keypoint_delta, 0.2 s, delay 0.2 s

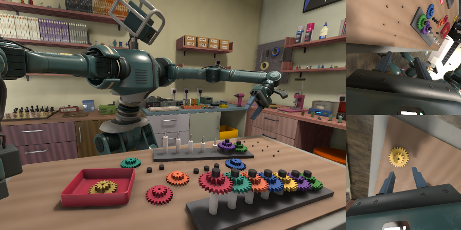R -240 206 180, 1 100 0, -81 1 59, 46. L 364 142 766, -59 74 -31, -66 -67 -33, 60. Base. Camera 278, 0 20 98, 100 -2 0

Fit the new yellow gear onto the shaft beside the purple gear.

R489515472500499499500500498 L500500500500500500500500500 B500500500
